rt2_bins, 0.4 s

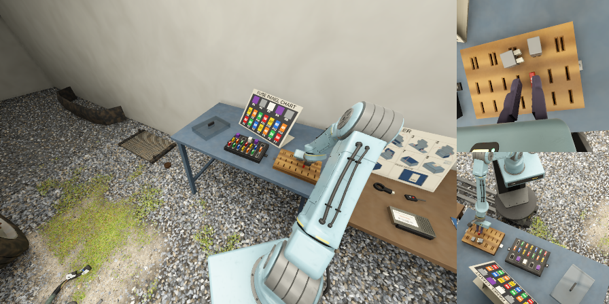R 519 -389 88, 42 -38 -82, -67 -75 0, 19. Base. Head -12 43. Camera 21 168 713, 72 -15 -68, -20 -98 0

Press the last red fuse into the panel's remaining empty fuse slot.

0 126 125 121 128 128 128 189 128 128 128 128 128
